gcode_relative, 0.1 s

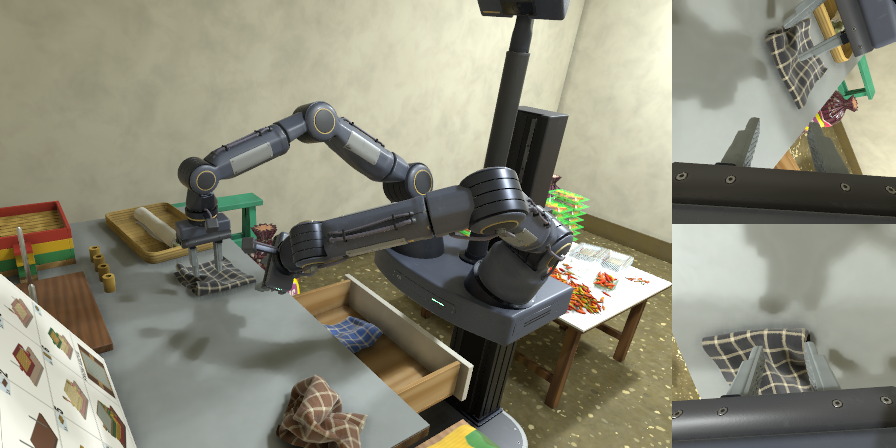R 633 -252 852, -5 0 -100, 100 -6 -5, 42. L 563 -109 886, -1 -76 -65, -54 -54 65, 51. Base. Camera 997 675 1390, -57 -72 -39, -80 59 7

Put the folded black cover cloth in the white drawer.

T1 G91 G1 X3.0 Y-2.0 Z-2.0 A-0.4 B0.3 C1.1 S41.7
T2 G91 G1 X0.5 Y-6.5 Z-1.5 A-0.9 B-0.4 C0.1 S50.5
